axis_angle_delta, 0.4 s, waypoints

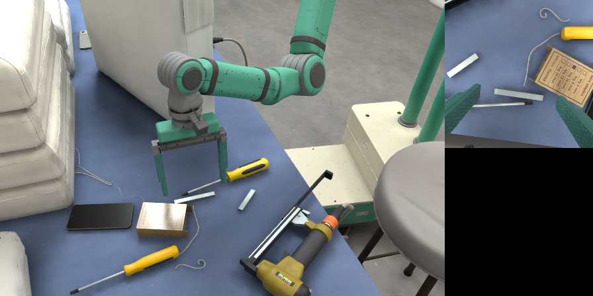R 484 509 65, -3 18 -98, 99 17 0, 128. Camera 485 1129 755, -8 -72 -68, -99 12 -1

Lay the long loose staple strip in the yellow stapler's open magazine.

position: 0.3 -1.3 -0.6; rotation: -0.97 0.10 -0.23 0.4
